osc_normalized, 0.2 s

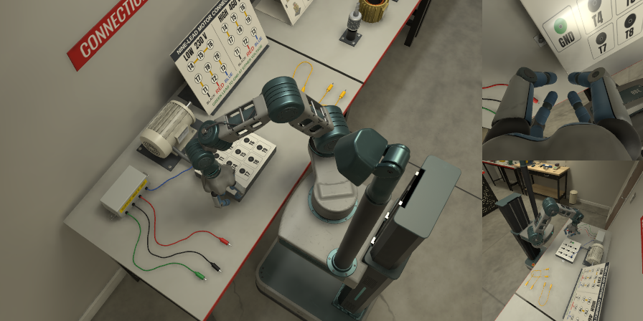R 357 154 91, -25 -10 -96, -93 -25 26, 36, tips 0 -28 157, 27 0 158, 0 28 158, -28 0 157. Base. Camera -76 613 1539, 29 -36 -89, -83 -55 -5

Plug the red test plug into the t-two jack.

[-0.119, 0.257, -0.031, 0.185, 0.254, 0.157, 0.56, 0.000, 0.000, 0.000, 0.000, 0.000, 0.000, 0.000, 0.000, 0.000, 0.000, 0.000, 0.000, 0.000, 0.000, 0.000]
